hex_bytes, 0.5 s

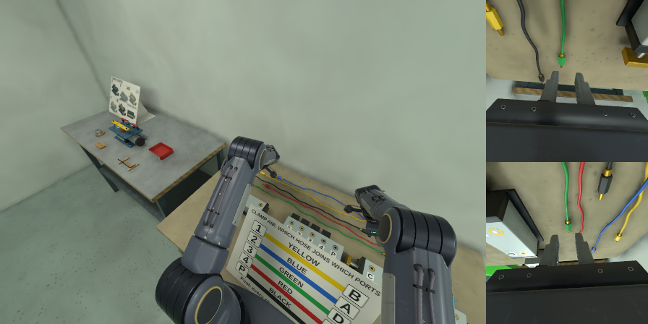R 537 712 325, 45 84 -31, 57 0 82, 26. L 18 712 682, -44 84 31, -57 0 -82, 26. Base. Camera 795, 0 68 74, 100 0 0

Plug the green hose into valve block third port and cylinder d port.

7D881599E800800800C328277A694B80F80281AC40800800800
